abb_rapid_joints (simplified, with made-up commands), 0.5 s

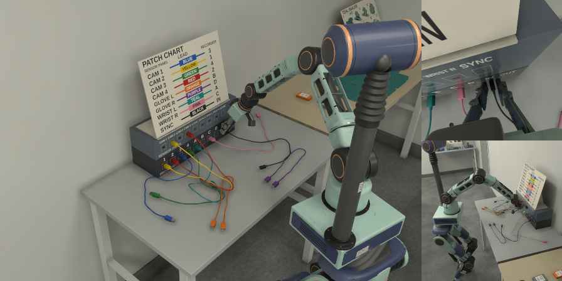R joints 17 51 18 87 -4 14 -21, 730 -11 60, 50 14 -85, 27 -96 0, 24. Torso joints 329. Base. Camera -663 937 1149, 70 -44 -57, -53 -85 0
MoveAbsJ [17.3,51.3,17.9,87.0,-4.3,14.1,-21.4], v10, fine, tool0;
g_MoveTo 24.4;
Set_torso [329.4];
Set_base [0.0,0.0,0.0];

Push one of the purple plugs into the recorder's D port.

MoveAbsJ [20.5,47.0,20.4,92.7,-4.4,13.2,-22.9], v60, fine, tool0;
g_MoveTo 28.2;
